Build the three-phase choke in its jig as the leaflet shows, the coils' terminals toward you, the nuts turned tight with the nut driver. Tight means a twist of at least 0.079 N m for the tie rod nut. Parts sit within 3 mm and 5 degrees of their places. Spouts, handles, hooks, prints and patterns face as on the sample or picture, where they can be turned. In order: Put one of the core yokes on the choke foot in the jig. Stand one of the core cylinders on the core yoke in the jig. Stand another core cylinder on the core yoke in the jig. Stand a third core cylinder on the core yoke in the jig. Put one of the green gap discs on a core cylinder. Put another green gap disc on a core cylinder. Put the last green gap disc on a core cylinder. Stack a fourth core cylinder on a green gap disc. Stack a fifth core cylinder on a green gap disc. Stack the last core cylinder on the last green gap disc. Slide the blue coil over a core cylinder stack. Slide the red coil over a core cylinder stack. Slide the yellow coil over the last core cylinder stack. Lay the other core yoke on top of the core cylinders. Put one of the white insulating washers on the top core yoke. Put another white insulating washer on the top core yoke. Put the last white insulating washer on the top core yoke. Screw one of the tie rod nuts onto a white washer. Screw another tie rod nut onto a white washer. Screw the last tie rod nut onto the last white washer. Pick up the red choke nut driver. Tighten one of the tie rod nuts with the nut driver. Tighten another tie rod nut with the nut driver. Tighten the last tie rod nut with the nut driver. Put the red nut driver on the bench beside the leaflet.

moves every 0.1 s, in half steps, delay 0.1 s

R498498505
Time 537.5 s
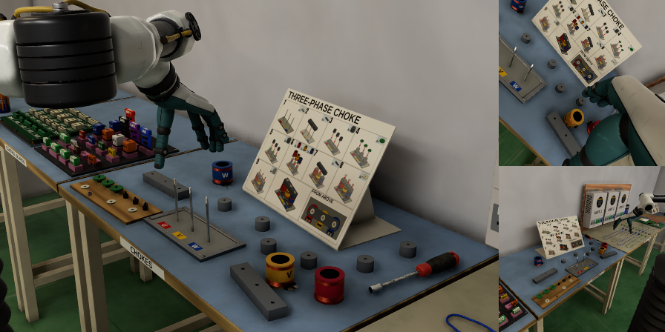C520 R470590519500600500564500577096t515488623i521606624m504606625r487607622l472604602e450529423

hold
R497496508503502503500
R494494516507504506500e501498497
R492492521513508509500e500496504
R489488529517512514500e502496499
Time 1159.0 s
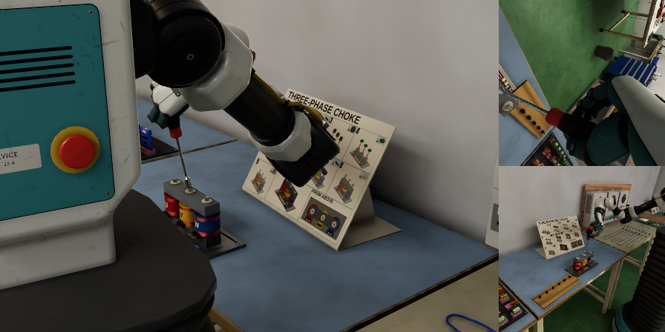C520 R457592582475561575422533447022t515525624i523564625m505560625r490544556l478542551e517579493

R498498496
hold
hold
R504498500
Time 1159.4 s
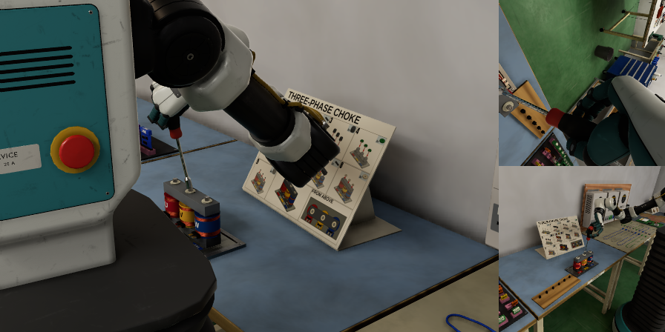C520 R457593582475561575422533447022t515525624i523564625m505560625r490544556l478542551e517579493

R510498502502502499500
R507500501504516500500
R503502501504530500500
R497502499504536500500
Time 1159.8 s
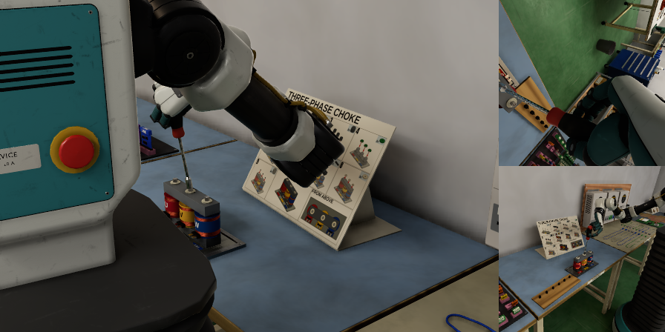C520 R459593583480559578418533454022t515524624i522564625m505560625r490544556l478542551e519579492

R496502500507538501500
R496502500507538501500
R496502500507538501500t500525492
R494500501507540501500
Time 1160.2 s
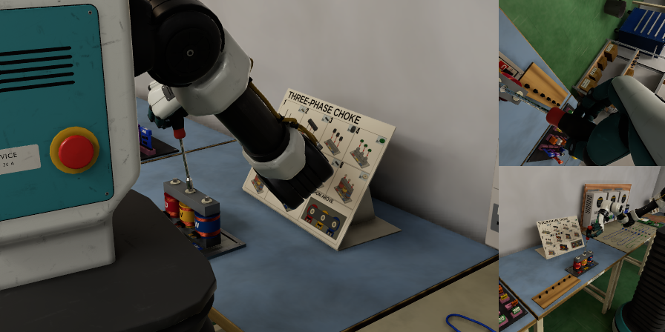C520 R459593583501556583408534478022t515524624i522564625m505560625r490544556l478542551e514586487

R493496499507538501500
R502494499504532505500
R510492502502526510500
R517492503502524514500i499486495
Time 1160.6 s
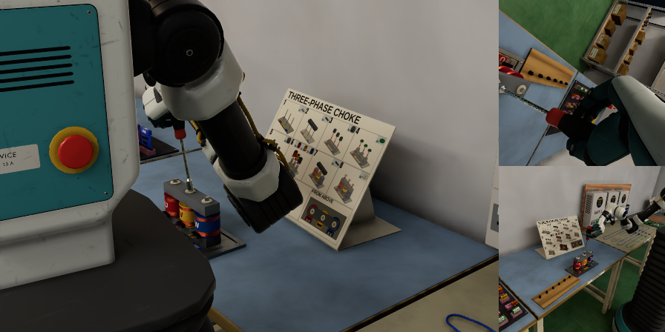C520 R460593584520554581405529504022t515524624i523563625m505560625r490544556l478542551e503594483

R517494503500524515500
R516494501500524513500
R514494502499522512500
R509496500499514507500
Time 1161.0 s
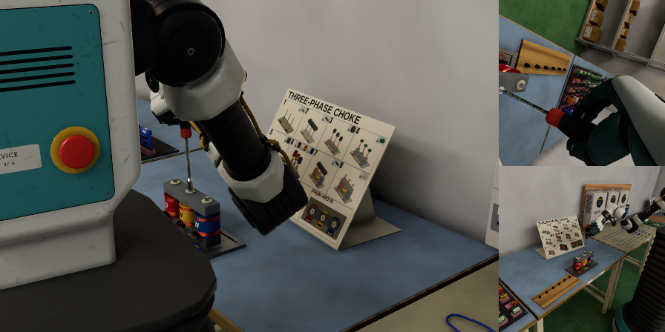C520 R464593585526557578404520518022t514524624i523563625m505560625r490544556l478542551e504594482

R502496499
hold
hold
R499496498502514499500
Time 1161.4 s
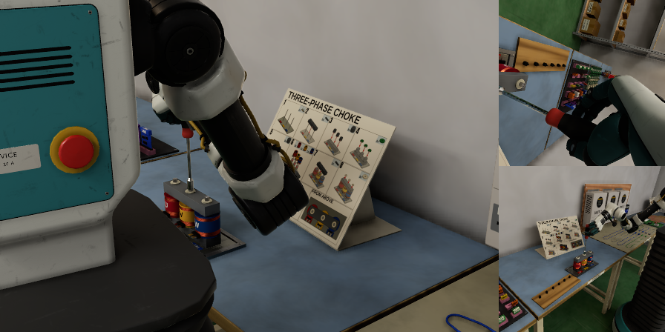C520 R465593585528558576404517522022t514524624i524563625m506560625r490544556l478542551e505594482

R498498501502528499500
R495496502499536498500
R494496501499536498500
R496496502501536497500
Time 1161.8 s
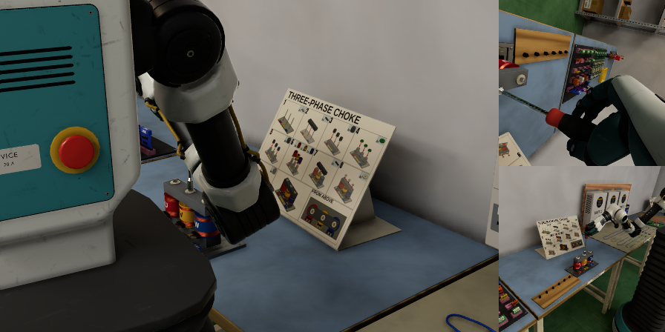C520 R465593585541558570410517539022t514524624i524563625m506560625r490544556l478542551e494598482

R498496501501534497500
R498496501501536497500
R498496501501536497500t503526492m500491496
R498496501501536497500
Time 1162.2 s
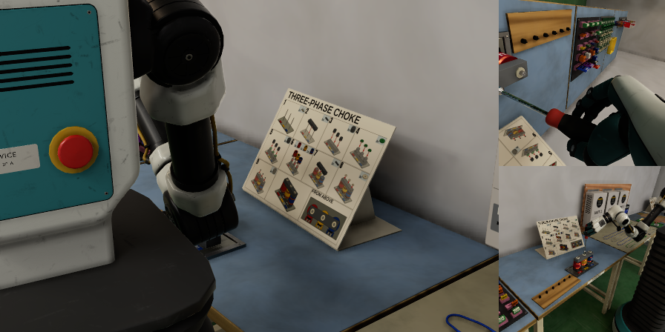C520 R465593586557558558422517560022t513524624i524563624m506559624r490544556l478542551e479600482

R498496501501532497500
R497496499499522498500
hold
hold
